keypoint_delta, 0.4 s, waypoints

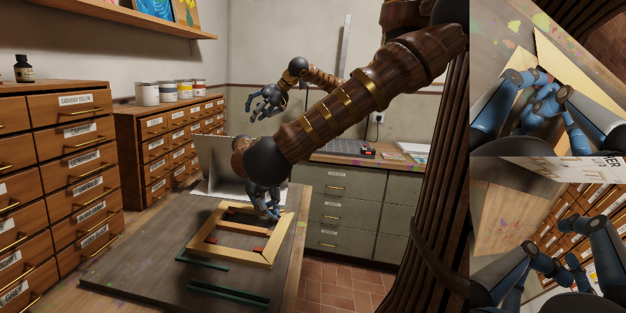R 107 216 1299, -52 79 33, -67 -61 42, 6, tips 0 34 122, 35 0 179, 0 60 179, -35 0 179. L 160 513 952, 44 88 -16, 80 -47 -39, 0, tips 0 -34 117, 13 -1 177, 0 4 157, -13 0 176. Base. Camera 1423, 1 29 96, 100 -2 0

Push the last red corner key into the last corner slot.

R500500500503503498497497502t500500500i500500499m500500500r499501500 L500500500t500499503i507500500m500510493r492500501 B500500500
